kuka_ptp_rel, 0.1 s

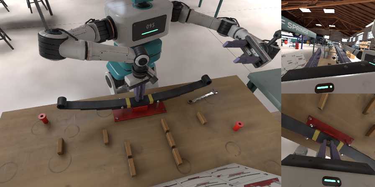R joints 121 47 -119 128 -75 73 73, 341 -181 88, -2 1 -100, 0 -100 -1, 16. L joints 81 40 -71 65 0 73 -68, 544 83 393, -13 -96 25, -94 20 27, 62. Torso joints 346. Base. Camera 795 -484 743, -54 37 -75, 54 84 3

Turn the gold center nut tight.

R: PTP_REL {A1 0.80, A2 -0.69, A3 -0.61, A4 -0.36, A5 0.74, A6 -0.03, A7 11.33}
R: GRIP(0.0)
L: PTP_REL {A1 0.17, A2 0.01, A3 0.01, A4 0.00, A5 0.02, A6 -0.04, A7 0.17}
SET_torso({t1 -1.7})
